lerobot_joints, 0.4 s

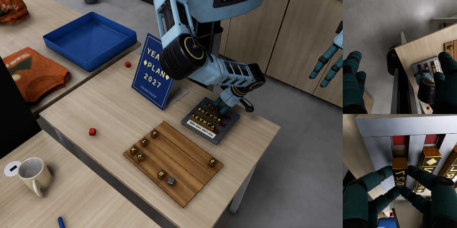R joints 74 25 -120 106 -94 73 -28, 248 -114 47, -37 -20 -91, 38 -92 4, 17, tips 19 -16 131, 19 17 131, -19 7 128, -19 -6 128. L joints 93 16 -78 77 -90 103 -29, 511 38 360, 0 0 -100, 0 -100 0, 112, tips 19 66 131, 19 -66 131, -19 -66 131, -19 66 131. Torso joints 746. Base. Camera 811 -626 836, -59 32 -75, 47 88 0
{"right_j1.pos": 74.2, "right_j2.pos": 24.6, "right_j3.pos": -120.5, "right_j4.pos": 106.2, "right_j5.pos": -94.0, "right_j6.pos": 73.1, "right_j7.pos": -28.5, "right_grip.pos": 15, "right_thumb_x.pos": 18.6, "right_thumb_y.pos": -16.1, "right_thumb_z.pos": 130.5, "right_index_x.pos": 18.6, "right_index_y.pos": 16.8, "right_index_z.pos": 131.4, "right_middle_x.pos": -18.6, "right_middle_y.pos": 6.7, "right_middle_z.pos": 128.1, "right_ring_x.pos": -18.6, "right_ring_y.pos": -5.6, "right_ring_z.pos": 128.0, "left_j1.pos": 92.8, "left_j2.pos": 15.9, "left_j3.pos": -77.7, "left_j4.pos": 77.0, "left_j5.pos": -90.4, "left_j6.pos": 103.3, "left_j7.pos": -28.7, "left_grip.pos": 100, "left_thumb_x.pos": 18.6, "left_thumb_y.pos": 66.1, "left_thumb_z.pos": 131.0, "left_index_x.pos": 18.6, "left_index_y.pos": -66.1, "left_index_z.pos": 131.0, "left_middle_x.pos": -18.6, "left_middle_y.pos": -66.1, "left_middle_z.pos": 131.0, "left_ring_x.pos": -18.6, "left_ring_y.pos": 66.2, "left_ring_z.pos": 131.0, "t1.pos": 745.6, "forward.pos": 0.0, "left.pos": 0.0, "turn_left.pos": 0.0}

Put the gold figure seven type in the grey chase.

{"right_j1.pos": 73.6, "right_j2.pos": 27.1, "right_j3.pos": -120.5, "right_j4.pos": 106.9, "right_j5.pos": -94.2, "right_j6.pos": 71.0, "right_j7.pos": -31.3, "right_grip.pos": 1, "right_thumb_x.pos": 18.6, "right_thumb_y.pos": -7.3, "right_thumb_z.pos": 127.6, "right_index_x.pos": 18.6, "right_index_y.pos": -0.3, "right_index_z.pos": 124.3, "right_middle_x.pos": -18.6, "right_middle_y.pos": 0.6, "right_middle_z.pos": 125.0, "right_ring_x.pos": -18.6, "right_ring_y.pos": 0.5, "right_ring_z.pos": 124.9, "left_j1.pos": 92.8, "left_j2.pos": 15.8, "left_j3.pos": -77.8, "left_j4.pos": 76.9, "left_j5.pos": -90.4, "left_j6.pos": 103.3, "left_j7.pos": -28.7, "left_grip.pos": 100, "left_thumb_x.pos": 18.6, "left_thumb_y.pos": 66.1, "left_thumb_z.pos": 131.0, "left_index_x.pos": 18.6, "left_index_y.pos": -66.1, "left_index_z.pos": 131.0, "left_middle_x.pos": -18.6, "left_middle_y.pos": -66.1, "left_middle_z.pos": 131.0, "left_ring_x.pos": -18.6, "left_ring_y.pos": 66.2, "left_ring_z.pos": 131.0, "t1.pos": 745.5, "forward.pos": 0.0, "left.pos": 0.1, "turn_left.pos": 0.0}
